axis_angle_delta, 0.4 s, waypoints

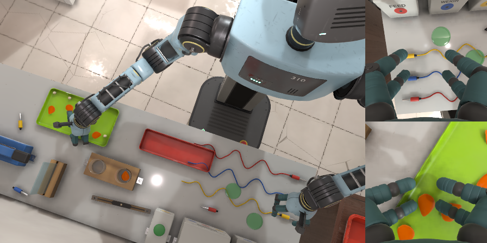R 402 -599 13, 27 -41 -87, -84 -54 0, 25, tips 19 -20 109, 19 20 109, -19 21 109, -19 -21 109. L 439 198 146, 37 -4 -93, -9 -100 0, 53, tips 18 35 131, 19 -34 131, -19 -34 131, -19 35 131. Base. Camera 453 -163 1136, -19 -5 -98, -32 95 1

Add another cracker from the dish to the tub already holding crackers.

right position: 0.0 0.0 -0.4; rotation: -0.97 -0.21 0.09 0.3; gripper: 1.6; thumb: 0.0 0.5 -0.1; index: 0.0 -0.5 0.0; middle: 0.0 -0.5 -0.1; ring: 0.0 0.5 0.0
left position: 0.0 0.0 0.0; gripper: 5.3; thumb: 0.0 0.0 0.0; index: 0.0 -0.1 0.0; middle: 0.0 0.0 0.0; ring: 0.0 0.1 0.0
base: 0.0 0.0 0.0
